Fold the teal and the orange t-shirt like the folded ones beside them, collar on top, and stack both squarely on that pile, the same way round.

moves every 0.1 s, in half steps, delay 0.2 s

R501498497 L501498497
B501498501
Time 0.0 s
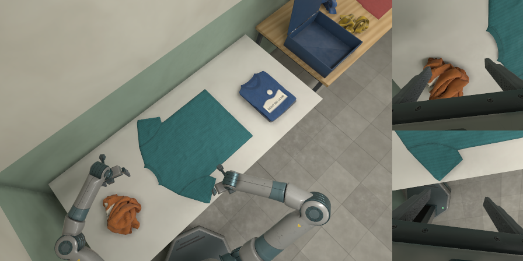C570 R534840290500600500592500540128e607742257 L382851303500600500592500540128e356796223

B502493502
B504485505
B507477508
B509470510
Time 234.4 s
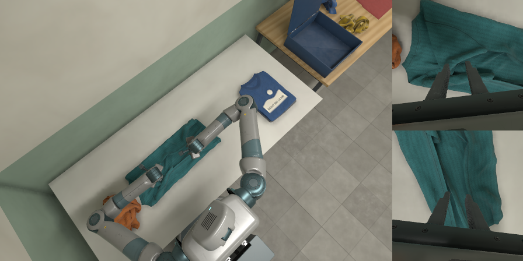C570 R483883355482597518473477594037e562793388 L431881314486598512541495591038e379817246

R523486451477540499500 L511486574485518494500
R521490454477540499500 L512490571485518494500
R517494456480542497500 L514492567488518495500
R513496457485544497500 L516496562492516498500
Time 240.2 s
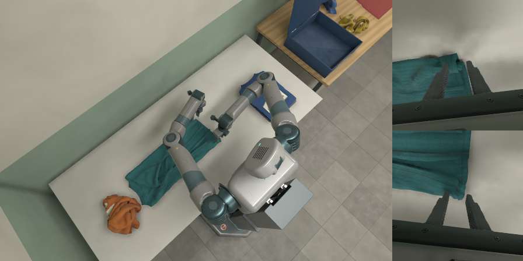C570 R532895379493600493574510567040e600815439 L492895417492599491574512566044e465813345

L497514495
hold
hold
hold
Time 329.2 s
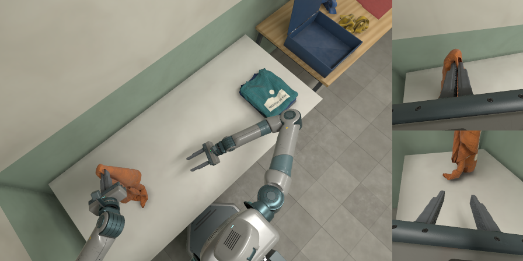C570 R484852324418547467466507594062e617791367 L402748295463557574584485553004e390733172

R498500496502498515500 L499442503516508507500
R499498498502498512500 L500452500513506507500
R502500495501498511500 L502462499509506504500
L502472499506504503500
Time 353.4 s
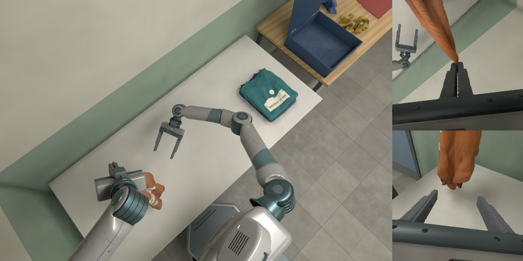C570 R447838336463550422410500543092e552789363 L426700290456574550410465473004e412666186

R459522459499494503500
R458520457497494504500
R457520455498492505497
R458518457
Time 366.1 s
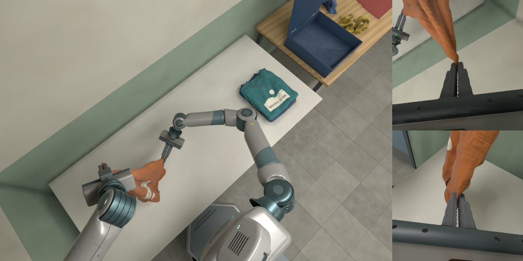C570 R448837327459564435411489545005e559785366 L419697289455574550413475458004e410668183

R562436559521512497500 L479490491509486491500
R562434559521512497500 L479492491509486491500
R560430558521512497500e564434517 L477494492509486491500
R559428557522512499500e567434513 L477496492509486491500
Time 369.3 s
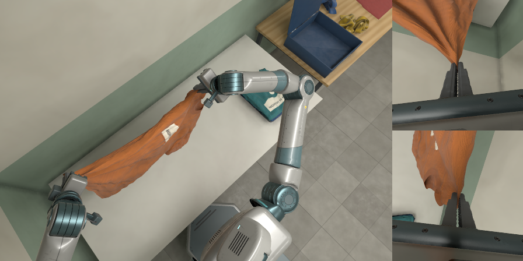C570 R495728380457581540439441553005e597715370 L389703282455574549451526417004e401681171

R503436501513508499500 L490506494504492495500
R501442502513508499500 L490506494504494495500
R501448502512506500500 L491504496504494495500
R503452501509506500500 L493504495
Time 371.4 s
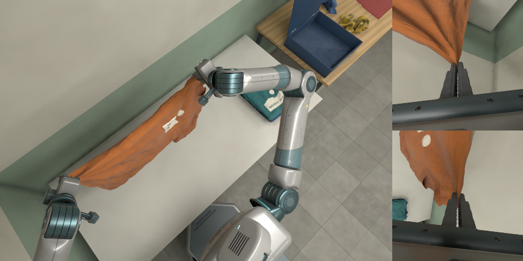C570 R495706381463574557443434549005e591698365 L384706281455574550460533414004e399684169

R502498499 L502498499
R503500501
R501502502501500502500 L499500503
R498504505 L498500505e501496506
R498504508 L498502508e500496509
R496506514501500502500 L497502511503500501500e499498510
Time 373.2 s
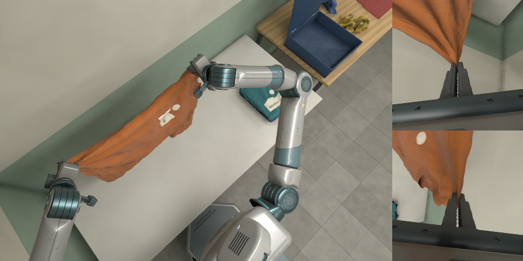C570 R489714395459570559445430545005e591705368 L378711295453570553459535416004e397685177

R477530554506500506500 L476518552507500505500e494504542
R478532556507498505500 L475516555507500505500
R476534559507498505500 L475518557507500505500
R473536563507498505500 L473520563507500505500
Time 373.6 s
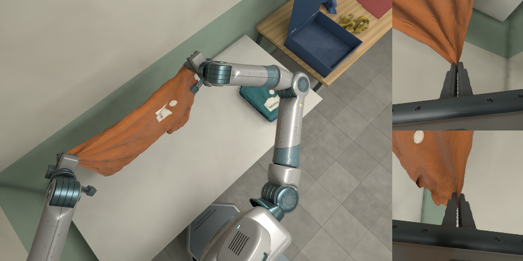C570 R485719403458567561447427544005e590710370 L374713303451568555458536417004e396685183

R472538566507500508500 L471520564508500507500
R471538567507500508500e487530509 L471522567508500507500
R470538569508500507500 L469522568508500507500
R470538569508498507500 L469522568508498507500e498514563
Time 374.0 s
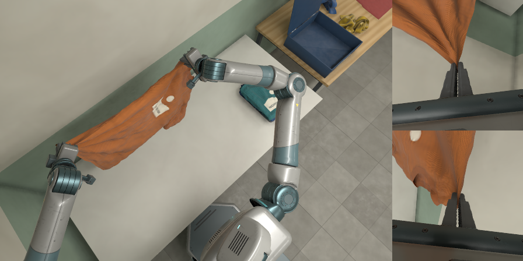C570 R480725414455564563449424541005e589715371 L369717314449564557457538418004e395687191

R471538568508498507500 L470522569508500507500e501512564
R471540568508498507500 L470520569508500507500e501516564
R471540568508498507500 L471520567
R472538566 L471520564507500505500
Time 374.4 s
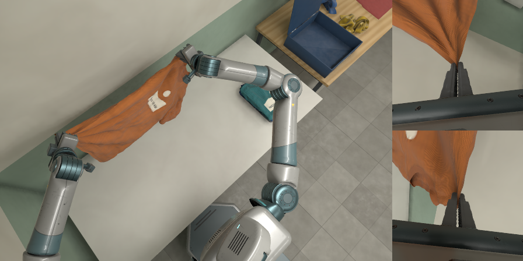C570 R476731424453560564451421538005e587719373 L364721324447561559456540419004e394689199

R473536563507500505500 L472520561507500505500
R473532558506500506500 L473520558508500507500
R474532556508500507500 L474518556
R476528552 L476516552506500506500
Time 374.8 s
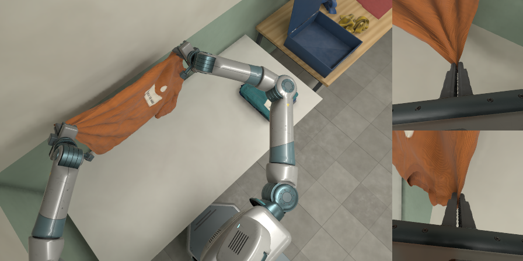C570 R470739437451556566454418534005e584724374 L359725337445557561455541421004e394692209

R480528550506498506500 L477514549506500506500
R479526546506498506500 L479514546506500506500
R480524543e470516503 L480512543506500503500e506518549
R481522540505500504500e467510502 L481512540506500503500
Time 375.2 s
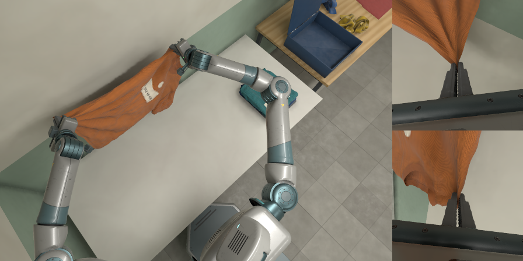C570 R466744446448553567456416532005e580729375 L354728346444554563453542422004e394696217

R484520536505500504500e471512502 L483510535
R484518534505500504500 L483510532505500504500
R487516530505500504500 L486508528
R488514527 L487508526505500504500
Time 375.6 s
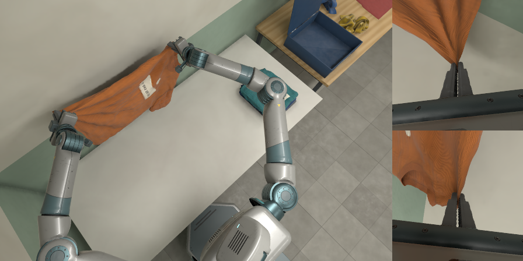C570 R463749454447550568458414530005e577731375 L351730353443551564453543423004e395699223

R490514524504500503500 L489508522
R491510521 L491506521
R491508516504500503500 L491504516
R492506514 L492502514503500501500
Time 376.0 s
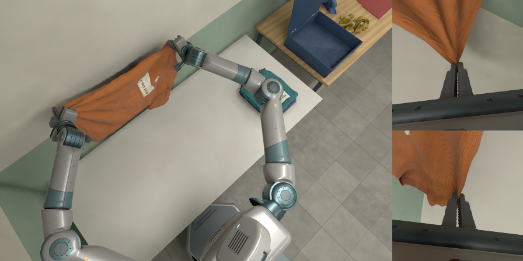C570 R460752459446548569459413528005e574733376 L349732358442549565452544424004e396701228

R494506510 L494502510
R497504506503500501500 L497502506504500503500
R498502505 L497500504
hold
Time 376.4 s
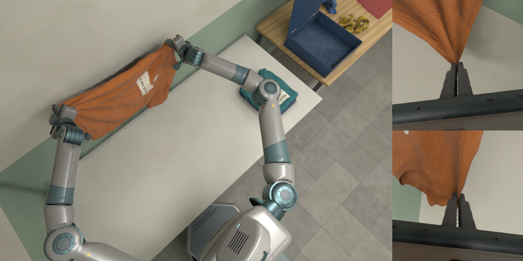C570 R459753461446547570460413527005e571734376 L347733361442548565452544424004e396702231

hold
L501498497
hold
hold
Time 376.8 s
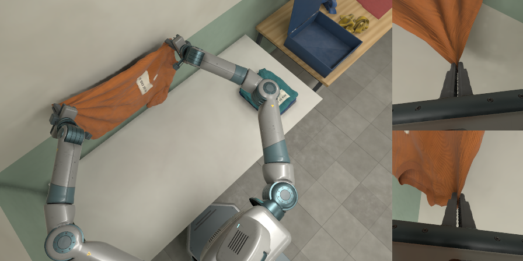C570 R459754463446546570460412527005e571735376 L347733362441547566451545425004e397703232

hold
hold
R499496494 L499496494
hold
hold
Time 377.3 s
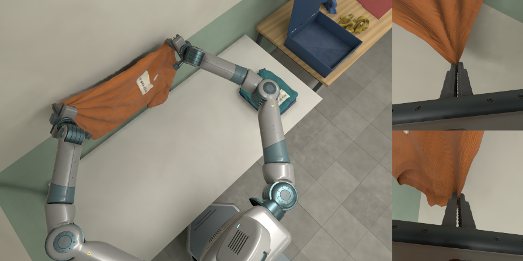C570 R459754463446546570460412527005e571735376 L347733362441547566451545425004e397703232

hold
hold
L502498495
hold
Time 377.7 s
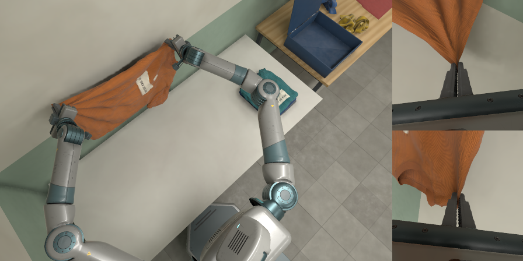C570 R458754462446546570460412527005e571735376 L347733362441547566451545425004e397703232

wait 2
R500498496 L502500495
R501502497 L502504495
R501508497 L502510495
R503516496 L500518496
R503524496 L502526495
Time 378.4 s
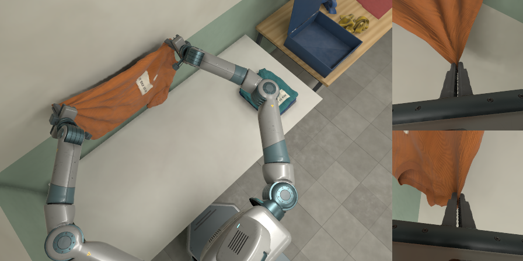C570 R458754462446546570460412527005e571735376 L347734362441547566451545425004e396703232

R503532494 L503534494
R503540494 L505542493
R507546492 L504548491498500501500
R509552488499500498500 L508554486497500499500
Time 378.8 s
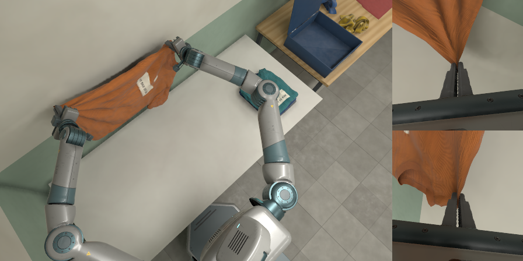C570 R458757462446546570460412527005e571737376 L347737362441547566451545425004e395705231

R514558483496500497500 L513558482496500497500e495520503
R521562472495500496500 L523564471495500496500
R532566462494500494500e523522501 L531568460494500494500
R540572453493502492500 L539572451492500493500
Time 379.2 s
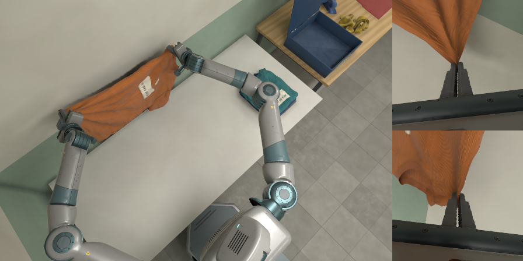C570 R460766461446547570459413527005e573741376 L348746361441548565451544424004e394708230

R546574447492502493500 L545576445491500491500
R546576443492502493500 L546578443491500491500
R549578443492502493500 L546578443491500491500
R549576443494500494500 L549578443492500493500
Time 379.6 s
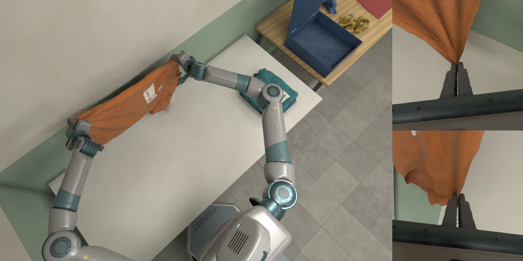C570 R464776456448551569457415530005e580745376 L352756355443551564453543423004e391711226

R549578441494500494500 L550578442492500493500
R551574440494500494500 L549576441492500493500
R550574438493502495500 L551574440491500491500
R553572439493502495500 L550572438492498490500e490518482
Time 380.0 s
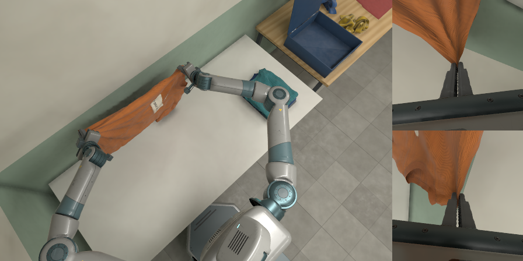C570 R473791447451556567454418534005e588750375 L361771346445557561455541421004e388714221

R553572439493502495500e536520491 L552572437492500490500
R554572436494500494500e538516490 L554572436492500493500
R554572436493500492500 L554572436492500493500
R554570436492500493500 L554572436492500493500
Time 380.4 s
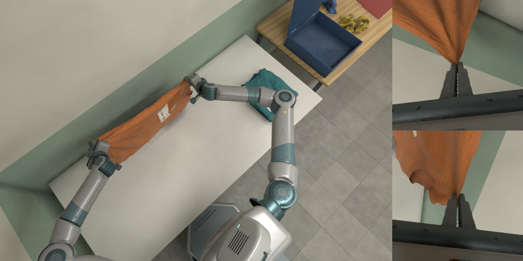C570 R481803437453560565452421537005e596754373 L370783336448562558456539419004e386718217

R556570435493502495500 L554570436492500493500
R556568435493502495500 L555570433491500491500
R556568435494502494500 L556570435491500491500
R556568435494500494500 L556568435491500491500
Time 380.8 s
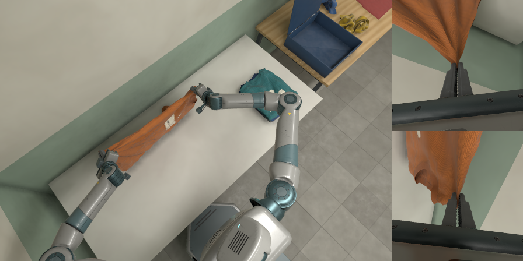C570 R490815427455564563449424541005e604757371 L378795327450567555458537417004e384722213

R556570435494500494500 L556570435492500493500
R556568435493500495500 L555568433492500493500
R556568435492502493500 L556570435492498493500
R554568436492502493500 L556570435492498493500e496534500
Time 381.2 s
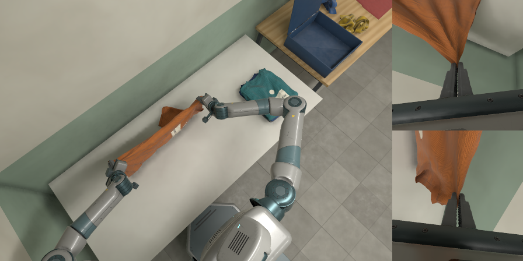C570 R499827417458567561447427543005e610761369 L387807317453571552459535416004e383727211

R554568436494502494500 L556570435491500491500e498536501
R552568437494500494500e523516487 L554570436491500491500e496536500
R552568437494500494500e518514488 L554570436491500491500e497540499
R553568439493502495500 L554570436492500493500e496540500
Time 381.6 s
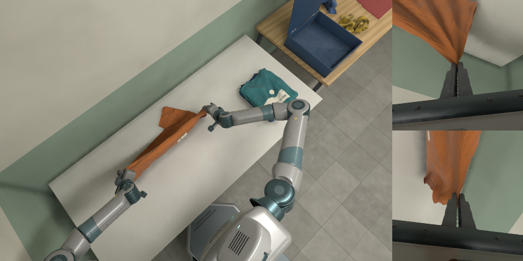C570 R508838407460571559445431547005e616764366 L396818307456575549461533414004e382733210

R553570439492502493500 L552572437492500493500
R555572438492502493500 L552572437491500491500
R554574436493502492500 L552574437491500491500
R554574436494502494500 L553574439491500491500
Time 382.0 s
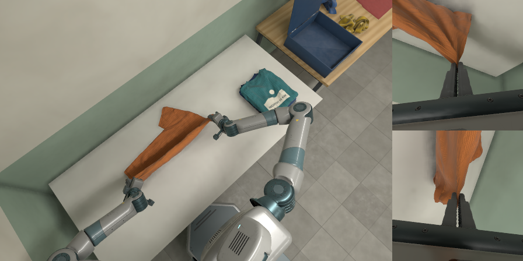C570 R516849399463573557444434549005e620766364 L404829298459579546462530413004e381740210

R554574436492500493500 L552574437491500491500
R554574436492500493500 L553572439491500491500
R555574438492500493500 L553572439491500491500
R553572439492502493500 L553572439491500491500e507550508
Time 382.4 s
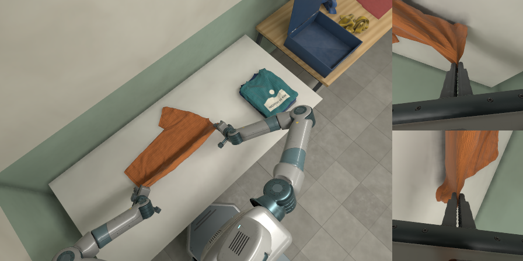C570 R526862388466577554441438552005e623770361 L413842287463583541463527411004e381748209

R551570440493502492500 L552572437489500492500e508554507
R550566442493502492500 L554572436489500492500e509562500
R549564443492502493500 L554572436491500491500e511578483
R544558448493502495500 L554572436491500491500e512582477
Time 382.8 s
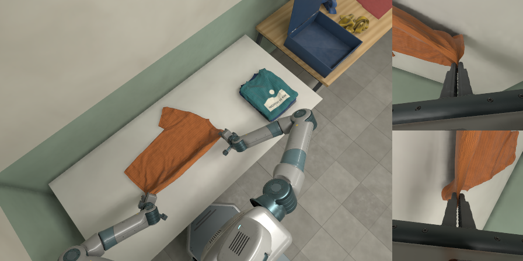C570 R533873379469581550440442555005e625774359 L421853279467587537464525410004e382757210

R541554450493502495500 L552570437491500491500
R538548454494500494500 L553568439491500491500
R536544457495500496500 L554570436491500491500
R534540458495500496500e499516494 L554570436490500490500
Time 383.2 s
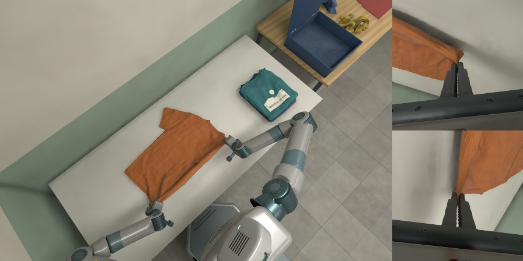C570 R542885370473584547438447558005e626778357 L431866268471590532466521409004e384770207

R533538461e499514494 L554568436490500490500e522572470
R529532466498500496500 L553564439491500491500e523570467
R526530469498500496500 L549560441491500491500
R523524471 L544554448492500493500
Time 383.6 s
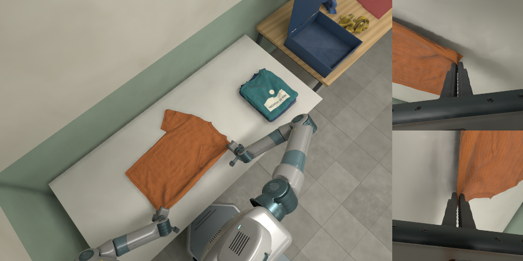C570 R547892364475586545437450560005e626781355 L440878259476593527467518407004e387780205

R520522475496502497500 L542550452492500493500
R516518480 L538544456493500495500
R514514483 L533538461494500494500
R512512484499500498500 L528532464495500496500
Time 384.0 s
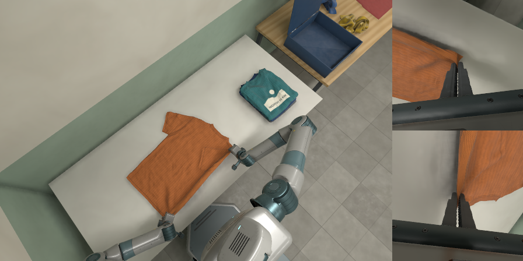C570 R551896360476586544436452560005e627783354 L446886251480595523467515407004e391790201

R510508485 L524528469495500496500
R508506489 L520522475
R507504492 L516518480496500497500e510520485
L512512484e509520479
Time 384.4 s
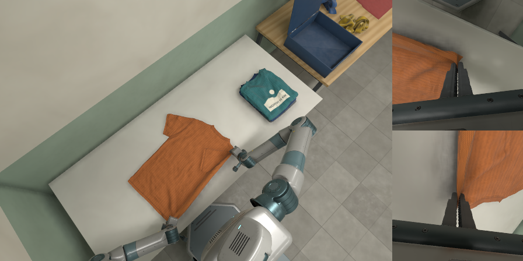C570 R553899357477587543436453561005e627785353 L452893244483597519468513406004e393795199

R504500495 L508508489e507518476
L503504494
hold
hold
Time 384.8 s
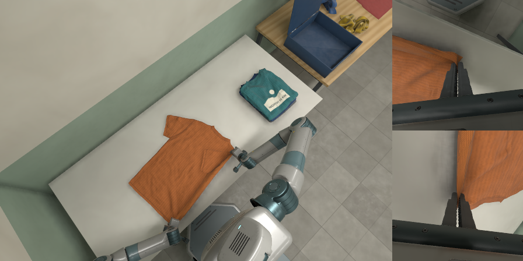C570 R554900356477587543436453561005e627785353 L454896242484597518468512406004e395798197

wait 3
R500500500 L502500499
hold
hold
L499500498
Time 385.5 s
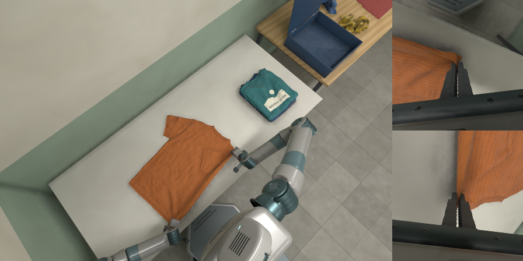C570 R554900356477587543436453561005e627785353 L454896242484597518468512406004e395799196

hold
hold
R499496498500500500511
R499494498500500500523
R499492498
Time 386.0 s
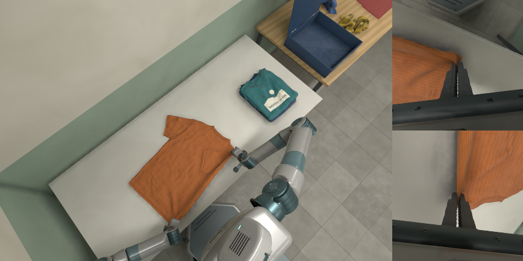C570 R554900356477587543436453561006e627785353 L454897242484597518468512406004e395799196

R501492497
R501492497
hold
hold
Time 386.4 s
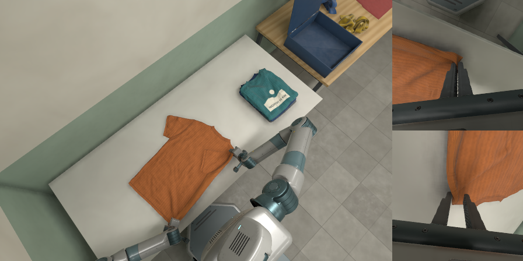C570 R554900356477587543436453561028e627785353 L454897242484597518468512406004e395799196

R499496498500500500503
hold
hold
R501498497
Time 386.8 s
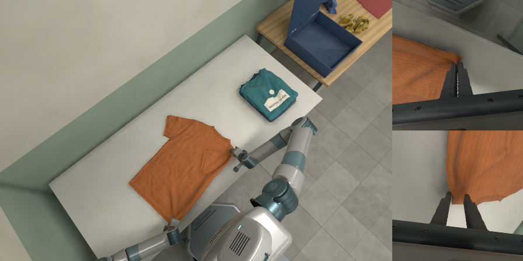C570 R554899356477587543436453561031e627784353 L454897242484597518468512406004e395799196

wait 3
R503492496
R505482493
R510466485
R512454480
R511444478497498499500
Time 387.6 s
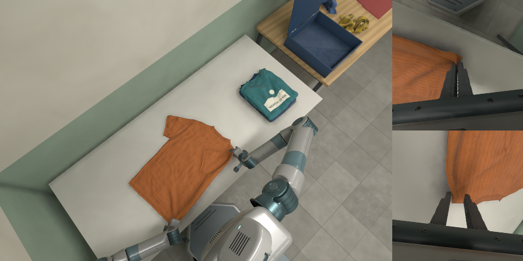C570 R555898356477587543436453561031e628784353 L454897242484597518468512406004e395799196

R505442479496498497504
R488446486490494494500
R468454492482490492503
R450460500477488488500
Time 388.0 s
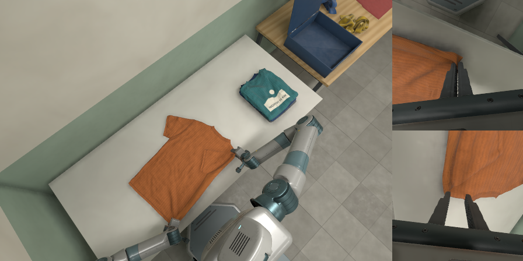C570 R556889353478588542435455561035e632779353 L455896242484597518468512406004e395799196

R437466505474486487503
R424472508473486488500e440484540
R420478508473486488500e428488544
R420484508475486488500
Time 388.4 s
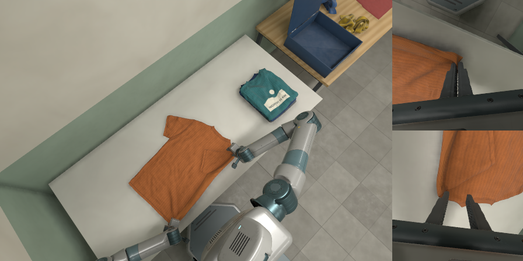C570 R550884353481593531429465562041e629775356 L454897242484597518468512406004e395799196

R423492506479486487503
R426502507483488486500
R428512506486488487500 L501498497
R428522506486488487500
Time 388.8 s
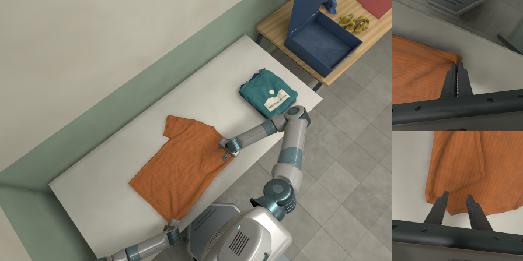C570 R537881355486598516423479560044e617773363 L454897242484597518468512406004e395799196

R426530507487488489500
R428538506489488488500
R432540505490490490500
R442538502491492491500
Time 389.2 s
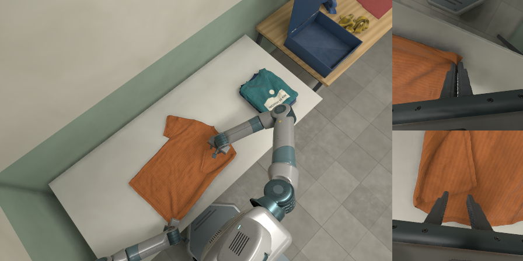C570 R523886356493600506417491555044e602777367 L454896242484597518468512406004e395799196

R453534501493494492503
R466526501494494494500
R479518500
R488510500
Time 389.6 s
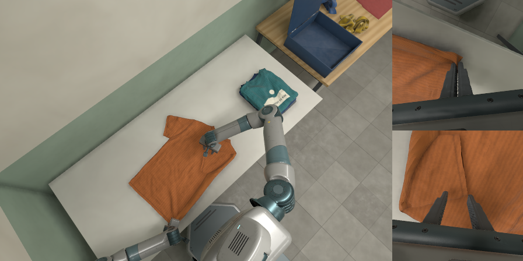C570 R514892357499600501414498551047e589781368 L454897242484597518468512406004e395799196

hold
R499500498
hold
hold
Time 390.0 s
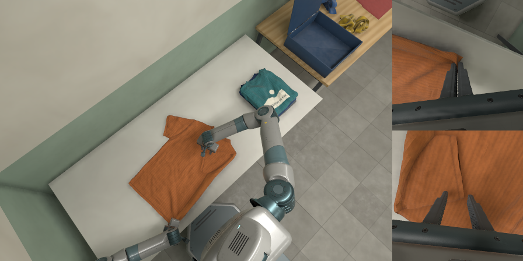C570 R512894357500600500413500550047e584783368 L454896242484597518468512406004e395799196

R502514499500486500496
R503530501500472500493
R503544501500462500500
R501546502502462499500
R501532502503472501500
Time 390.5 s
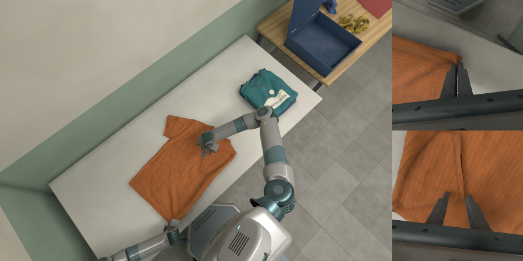C570 R512896357500600500411500545040e583784368 L454896242484597518468512406004e395799196

hold
hold
R501500497500498500500
hold
